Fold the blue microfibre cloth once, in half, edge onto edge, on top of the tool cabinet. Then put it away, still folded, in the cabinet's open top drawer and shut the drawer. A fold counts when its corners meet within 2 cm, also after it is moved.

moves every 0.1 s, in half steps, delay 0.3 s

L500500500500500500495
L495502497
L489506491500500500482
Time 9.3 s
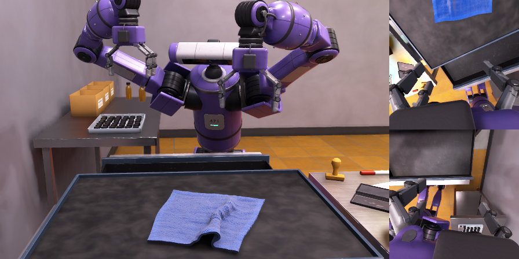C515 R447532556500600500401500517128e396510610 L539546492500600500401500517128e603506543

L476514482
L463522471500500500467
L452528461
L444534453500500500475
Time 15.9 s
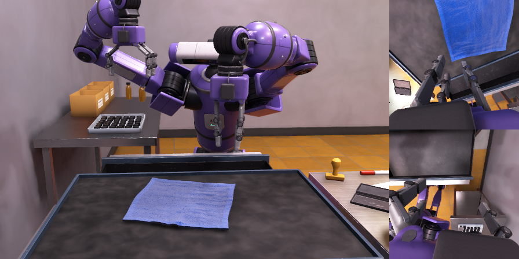C515 R447531556500600500401500517128e396510610 L524564472500600500402500519036e582515531

L490564455
L492564455498498501500
L494562456
L494558462
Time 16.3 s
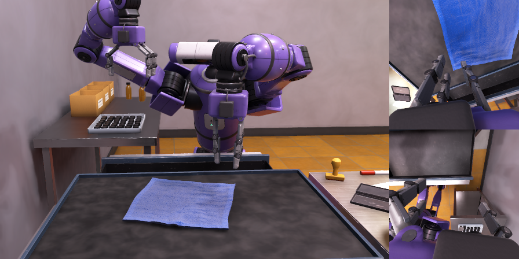C515 R447532556500600500401500517128e396510610 L522575464500600501402500519036e575522527

L495550472
L496540485
L498530494
L499520498
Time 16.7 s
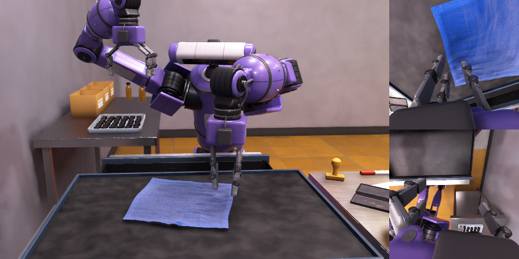C515 R447532556500600500401500517128e396510610 L521588455500600500402499518036e568531524

L500510500500500500491
L494506502
L490504503499500498490
L490504501
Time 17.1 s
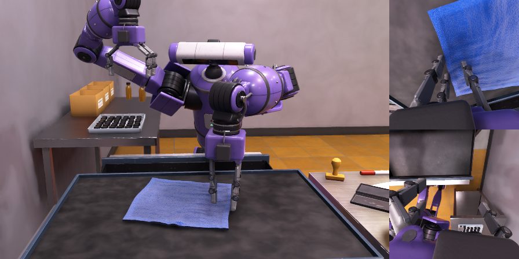C515 R447531556500600500401500517128e396510610 L521594453500600500402500518036e568534524

L490504501500500500500
L490506501500500500490
L490506503500500500490
L490506503500500500490
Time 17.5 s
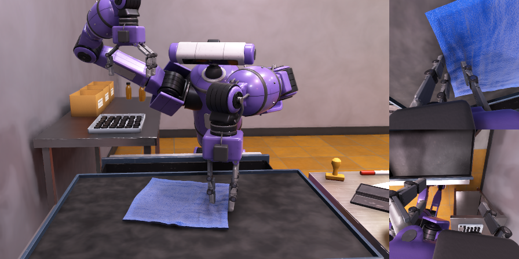C515 R447531556500600500401500517128e396510610 L519595454500600500402500518027e566534524

L490508501500500500492e492500500
Le492496500
L498506501500500500497
hold
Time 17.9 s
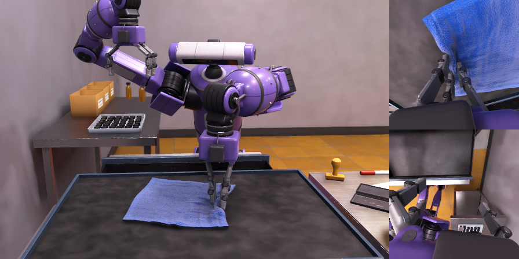C515 R447531556500600500401500517128e396510610 L517595454500600500402500518012e565534524

L500504500500500500507
L499496498
L498490499
L488478501501500504500
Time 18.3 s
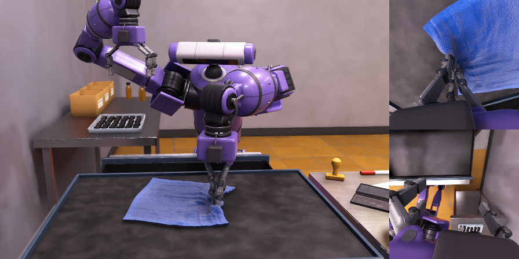C515 R447532556500600500401500517128e396510610 L516595454500600500402500518000e564533524

L478468504503500510500
L467468507503500520500
L457478510505500528500
L451488509508500535500
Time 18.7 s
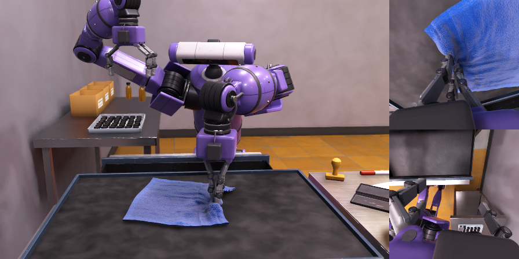C515 R447532556500600500401500517128e396510610 L514592454498600500402498518005e563532524

L444498509507500542500
L444502509508500544500
L446504508508500545500e536532494
L446506508508500545500e532538495
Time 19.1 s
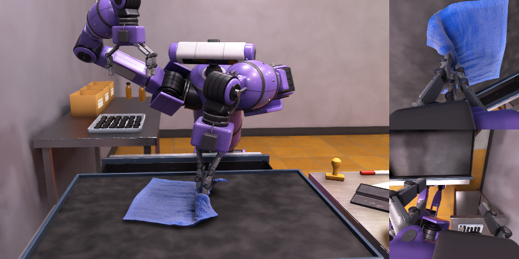C515 R447532556500600500401500517128e396510610 L504588456476597505405475517004e567535523

L451508509507500542500e530542496
L461508509506500531500e520538497
L474504505504500522500e515522500
Le506512498
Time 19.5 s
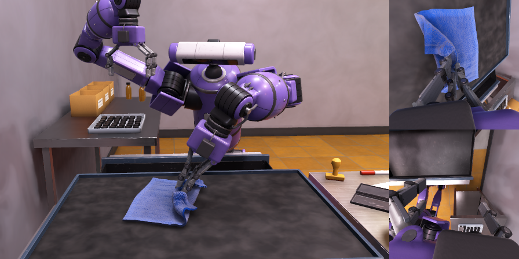C515 R447531556500600500401500517128e396510610 L493589458446584510418445515004e573543522

L498498501501500504500
hold
hold
hold
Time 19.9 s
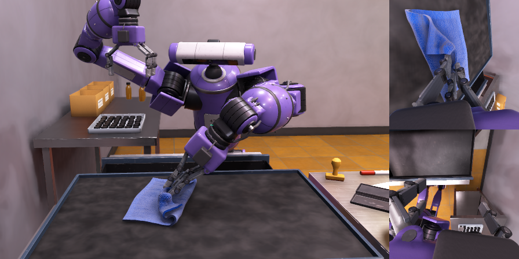C515 R447531556500600500401500517128e396510610 L488589459435575512426434513004e575546522

L494502500502498506500
L485502500503498510500
L475506501506496515500
L469506500508496521500
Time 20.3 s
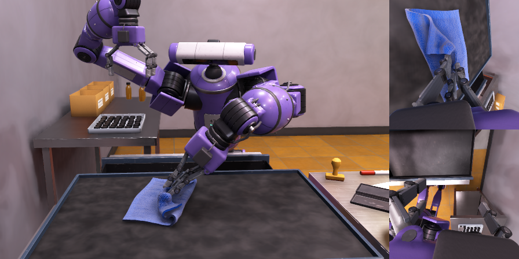C515 R447531556500600500401500517128e396510610 L487589459434574512427433513004e575547522

L473508501507496519500
L482504501506498513507
L490498501
L494494502501500502523
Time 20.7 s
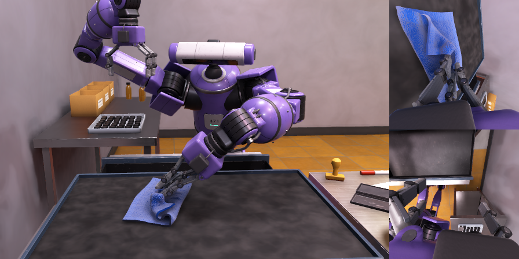C515 R447532556500600500401500517128e396510610 L482591459425565513436424507004e575553522

L494486502
L494484500500500500538
L492484500
L492488500500500500540
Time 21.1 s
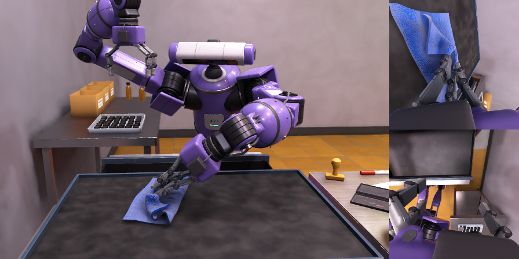C515 R447532556500600500401500517128e396510610 L480589460423562514438422506004e574553522

L492490500500498500540
L496492501500498500531
L502482499
L508468498e502478501
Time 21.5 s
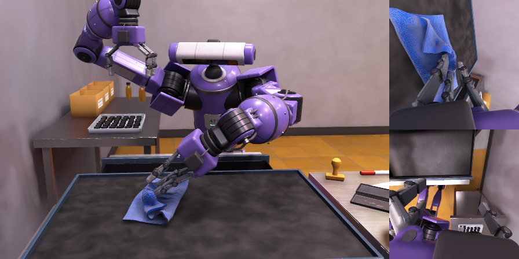C515 R447532556500600500401500517128e396510610 L478587460423562514438422506036e572552522

L514450498e504468501
L519440501503496495503e507462502
L515446508511488487500e505456505
L505462519519482480500e499452504
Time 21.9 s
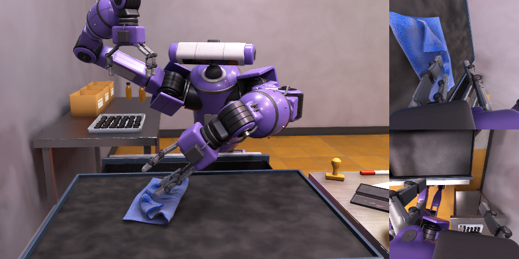C515 R447532556500600500401500517128e396510610 L479582460423562514438422506049e573549522

L497480528526474472500
L492490531526466466500
L489494534525462464500
L489494534526460466500
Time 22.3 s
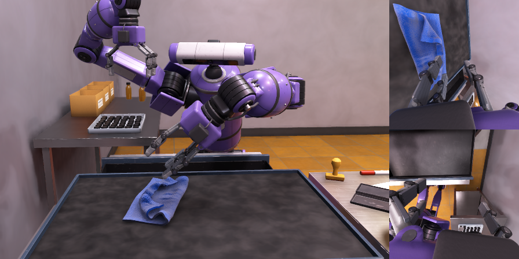C515 R447532556500600500401500517128e396510610 L481571463431571512428432487052e573538523

L489494534524460466500
L491494534520458468500
L489494534518456466500e461450517
L489494534516456467500e456452520
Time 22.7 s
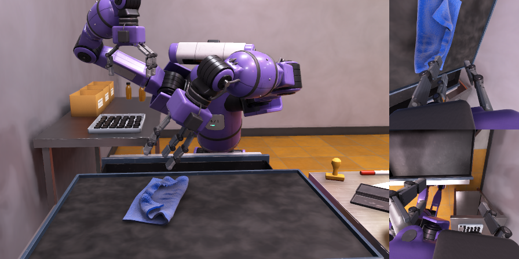C515 R447532556500600500401500517128e396510610 L479570470448585509422458453052e569527525

L489492534512454468500e454454521
L489496534510452468503
L489494534508452469500
L489496534506452469500
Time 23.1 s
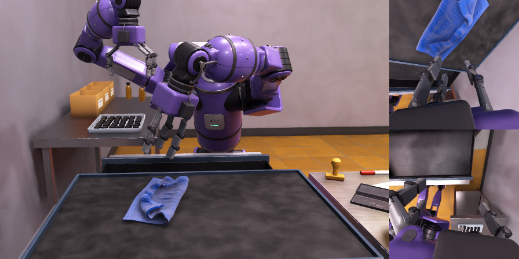C515 R447532556500600500401500517128e396510610 L477569478468595505436483425052e560517529

L490496532502454470500
L489498530499456473500
L492498523499466482500
L496498516499478488500
